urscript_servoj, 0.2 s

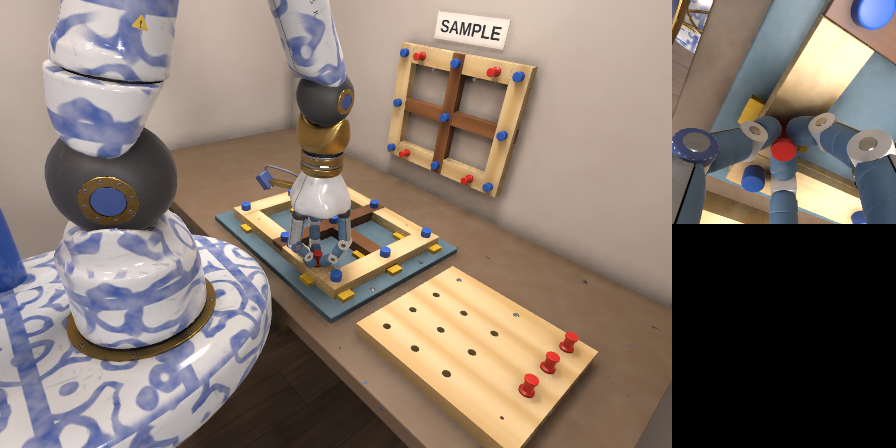R joints 22 10 23 146 -9 26 9, 318 -3 897, 0 0 -100, 100 -1 0, 6, tips 0 -11 146, 9 5 145, -10 6 146. Torso joints 538. Base. Camera -27 -411 1276, 59 63 -51, 75 -65 6
servoj([0.3920, 0.1724, 0.4022, 2.5410, -0.1584, 0.4520, 0.1533])
rq_move(244)
set_thumb([0.000, -0.011, 0.146])
set_index([0.009, 0.005, 0.145])
set_middle([-0.010, 0.006, 0.146])
set_torso([0.538])
set_base([0.000, 0.000, 0.0000])

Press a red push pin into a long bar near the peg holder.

servoj([0.3941, 0.1763, 0.4019, 2.5415, -0.1556, 0.4507, 0.1489])
rq_move(255)
set_thumb([0.000, -0.012, 0.146])
set_index([0.010, 0.005, 0.145])
set_middle([-0.011, 0.006, 0.146])
set_torso([0.537])
